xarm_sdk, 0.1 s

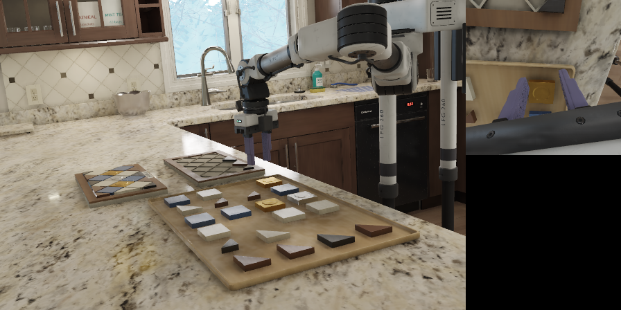R 562 -160 65, 0 -1 -100, -98 -18 0, 45. Base. Camera 1201 925 348, -45 -87 -21, -88 48 -9
arm.set_servo_cartesian([561.9, -160.1, 64.9, -179.9, -0.5, -79.4])
arm.set_gripper_position(345)
base.move(0.0, 0.0, 0.0)

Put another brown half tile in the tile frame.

arm.set_servo_cartesian([568.2, -105.9, 64.9, -179.7, -0.3, -76.2])
